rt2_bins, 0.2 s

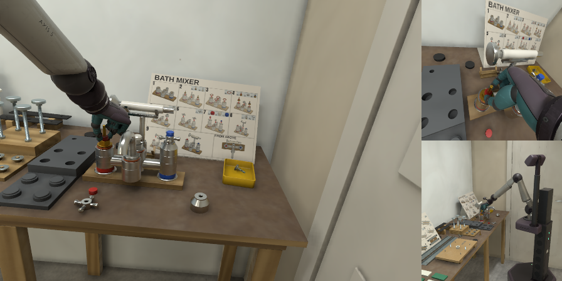R 588 157 128, 15 32 -93, 95 -32 4, 7, tips 17 30 124, 16 60 125, 7 45 63, -10 43 56, -22 42 51. Base. Camera 35 -284 407, 90 23 -36, 29 -95 12

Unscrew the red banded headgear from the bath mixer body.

0 128 128 128 129 129 152 255 128 128 128 128 128 128 128 128 128 128 128 128 128 128 128 128 128 128
